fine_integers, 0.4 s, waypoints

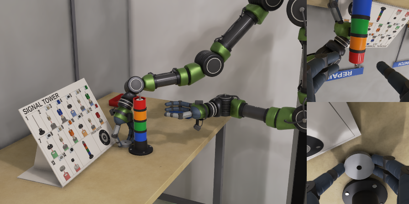R 705 -15 17, -3 3 -100, -73 -69 0, 43, tips 0 -29 144, 12 30 146, -12 32 146. L 531 56 174, 99 -14 0, 14 99 -1, 65, tips 0 42 146, 12 -40 146, -12 -40 146. Base. Camera 714 1618 744, -7 -94 -32, -100 8 -1
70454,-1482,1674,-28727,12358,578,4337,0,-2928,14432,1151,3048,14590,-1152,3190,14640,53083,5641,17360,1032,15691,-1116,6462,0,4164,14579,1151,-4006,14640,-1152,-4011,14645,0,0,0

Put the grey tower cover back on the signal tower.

70466,-1522,6814,-28702,12347,576,2824,0,-1546,14140,1152,2000,14404,-1152,1714,14349,53079,5657,17360,1031,15691,-1118,6483,0,4157,14584,1151,-4002,14643,-1151,-4007,14649,3,-5,1
